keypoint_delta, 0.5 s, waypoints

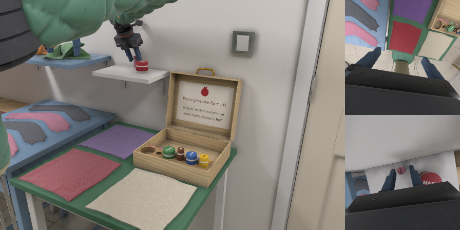R -165 242 1299, 21 89 40, 89 0 -46, 36. L -357 153 965, 0 100 0, 89 0 -46, 110. Base. Camera 1337, 0 37 93, 100 -1 0

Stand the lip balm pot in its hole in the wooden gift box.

R499501500517499491485499507 L500500501499500497501500499 B500500500
